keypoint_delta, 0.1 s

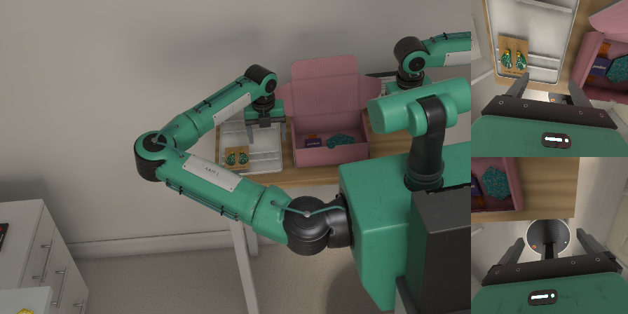R 303 1164 1304, 0 100 0, 99 0 12, 110. L -76 1253 1387, -1 100 0, 100 1 -1, 83. Base. Camera 1347, -9 69 72, 99 13 0

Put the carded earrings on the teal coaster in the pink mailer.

R500500500 L446521489505500498496500500 B500500500
